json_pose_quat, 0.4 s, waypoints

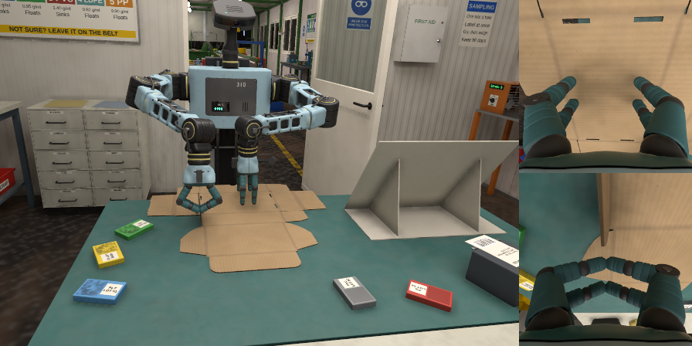R 647 -129 915, 26 0 -97, 0 100 0, 0, tips 19 -5 109, 19 8 109, -19 6 109, -19 -7 109. L 451 22 888, -4 1 -100, 100 -1 -4, 77, tips 19 46 131, 19 -47 131, -19 -49 131, -19 50 131. Base. Camera 1522 -133 1347, -93 17 -34, 16 99 4
{"right": {"position": [0.647, -0.129, 0.915], "rotation": [0.129, 0.000, 0.992, -0.001], "gripper": 0.000, "thumb": [0.019, -0.005, 0.109], "index": [0.019, 0.008, 0.109], "middle": [-0.019, 0.006, 0.109], "ring": [-0.019, -0.007, 0.109]}, "left": {"position": [0.451, 0.022, 0.888], "rotation": [0.015, -0.710, -0.704, 0.011], "gripper": 0.077, "thumb": [0.019, 0.046, 0.131], "index": [0.019, -0.047, 0.131], "middle": [-0.019, -0.049, 0.131], "ring": [-0.019, 0.050, 0.131]}, "base": [0.000, 0.000, 0.000]}

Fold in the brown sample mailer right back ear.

{"right": {"position": [0.648, -0.128, 0.891], "rotation": [0.131, 0.000, 0.991, 0.000], "thumb": [0.019, -0.004, 0.108], "index": [0.019, 0.006, 0.108], "middle": [-0.019, 0.005, 0.107], "ring": [-0.019, -0.005, 0.107]}, "left": {"position": [0.456, 0.005, 0.886], "rotation": [0.005, -0.707, -0.707, 0.005], "gripper": 0.065, "thumb": [0.019, 0.040, 0.131], "index": [0.019, -0.038, 0.131], "middle": [-0.019, -0.039, 0.131], "ring": [-0.019, 0.040, 0.131]}}
